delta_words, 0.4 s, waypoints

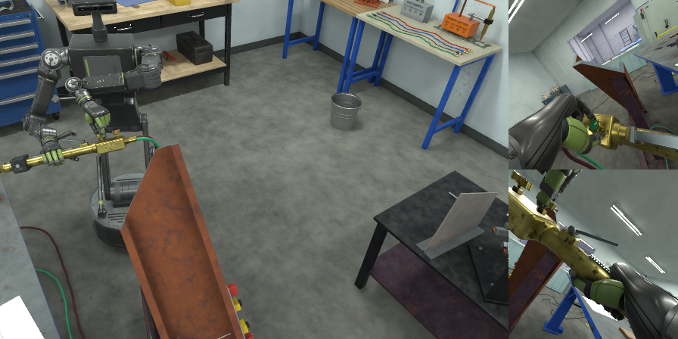R -683 1101 1236, 43 57 -70, 24 -82 -52, 0, tips 76 58 100, 20 33 82, 6 28 75, -8 25 73, -19 26 74. L -549 1002 1340, 25 89 -37, -72 43 54, 9, tips 16 -32 124, 16 -67 125, 7 -45 63, -10 -43 56, -22 -42 51. Base. Camera 2141, 4 65 76, 100 -6 0

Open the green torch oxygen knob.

R up 4 away 2 tipaway 2 tipright 2t492521489i500498497m500501495r500500497l502500495 L away 1 tipaway 0 close 9t500501500i500501500m500500500r500500500l500500500
